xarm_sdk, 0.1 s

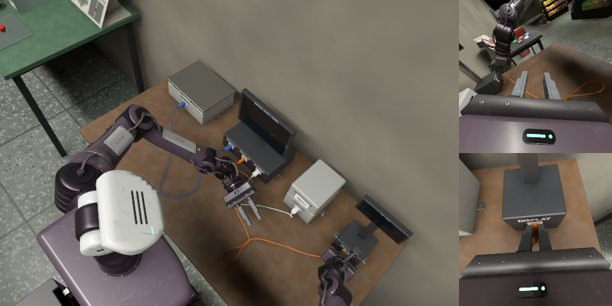R 641 -324 856, 70 0 -72, 0 -100 0, 11. L 467 -34 940, -20 -96 -18, -82 27 -51, 30. Base. Camera 39 -243 2069, 41 34 -85, 73 -68 8
right.set_servo_cartesian([640.8, -324.3, 856.4, -179.9, -44.2, -0.2])
right.set_gripper_position(84)
left.set_servo_cartesian([466.8, -33.8, 939.7, -109.8, -57.4, -174.9])
left.set_gripper_position(229)
base.move(0.0, 0.0, 0.0)

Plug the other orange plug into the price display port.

right.set_servo_cartesian([638.9, -324.3, 854.6, -179.9, -45.0, -0.2])
right.set_gripper_position(4)
left.set_servo_cartesian([468.1, -33.6, 939.0, -109.9, -57.4, -174.9])
base.move(0.5, -0.1, 0.1)
